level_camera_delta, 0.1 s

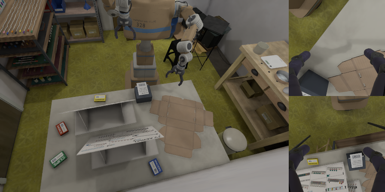R -94 625 847, -1 100 0, 100 1 -5, 102, tips 0 -60 146, 0 59 147. L 278 880 689, -13 99 -4, 81 9 -57, 103, tips 0 60 146, 0 -59 147. Base. Camera 973, 5 85 52, 100 -6 0

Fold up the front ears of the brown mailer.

R519546505500512499486t500505500i500488500 L499501500500500500486t500495500i500511500 B500500500
